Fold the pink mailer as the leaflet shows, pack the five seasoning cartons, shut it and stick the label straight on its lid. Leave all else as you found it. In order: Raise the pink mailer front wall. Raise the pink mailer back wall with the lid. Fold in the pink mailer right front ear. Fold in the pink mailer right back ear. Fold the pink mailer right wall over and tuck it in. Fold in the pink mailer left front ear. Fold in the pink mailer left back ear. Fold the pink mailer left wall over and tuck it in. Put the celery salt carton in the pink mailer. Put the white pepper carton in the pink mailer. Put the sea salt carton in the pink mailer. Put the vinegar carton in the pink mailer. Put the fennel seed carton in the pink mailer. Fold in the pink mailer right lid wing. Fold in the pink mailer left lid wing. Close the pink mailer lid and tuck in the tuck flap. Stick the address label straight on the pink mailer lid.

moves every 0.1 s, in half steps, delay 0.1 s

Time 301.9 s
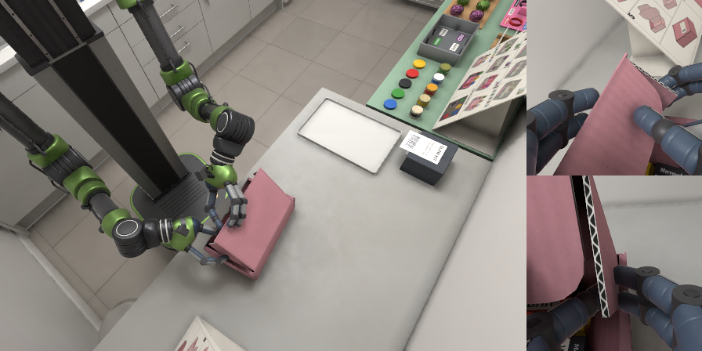C561 R455691299585532459456502410000t500493644i512506645m488508645e335677364 L459672314513531406415552506029t500524645i512480646m488475647e418675430

R496498500t500499500i500501500m500501500 Lt500491498i500506498m500510497
R494498500t500498500i500502500m500502500 Lt500491497i500507498m500511497
R490496500t500497500i500503500m500503500 Lt500490497i500507498m500512497
R484492504t500495500i500506500m500505500 Lt500490497i500508498m500512497
R476490510t500490500i500510501m500509501 Li500508498m500512497
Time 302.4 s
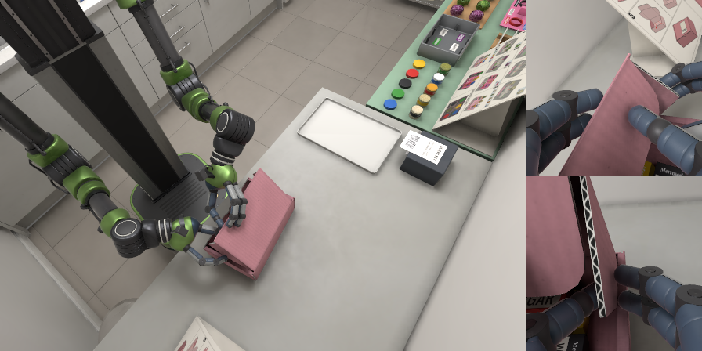C561 R454691299585532459456502410004t500489645i512509646m488510645e335677364 L459672314513532406415552506021t500519644i512484645m488478646e418675430

R464486516t500489500i500509501m500508501 Lm500510497
R454482520t500493501 Lt500495499i500503499m500507498
R448478522t500498500i500503500 Lt500498500i500501500m500505499
R442474520m500502500 Lt500500501i500499501m500503500
R438470510502498504500t500501500i500501500 Lt500501501i500498501m500502500
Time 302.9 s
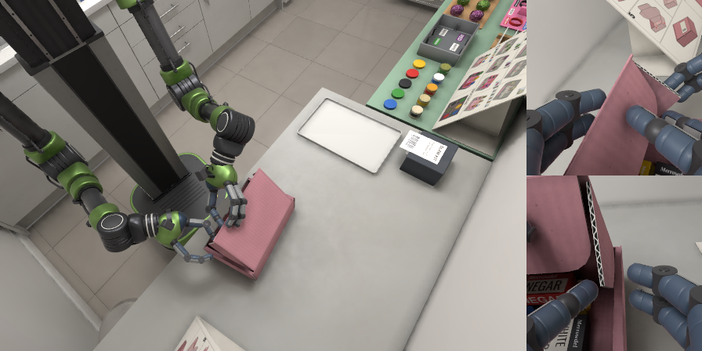C561 R446688303585533459456502410024t500478645i512519647m488519646e330679369 L459672314513532406415552505019t500518644i512485645m488479646e418675430

R436464492510498512500 Lt500502501i500498500
R438462470524496532500 Lm500502499
R448466450540496554500 L500504500t500502501i500498500
R476470436550496568500 L496510502496498492500m500502499
R510476428552498574500 L490520506492496484500
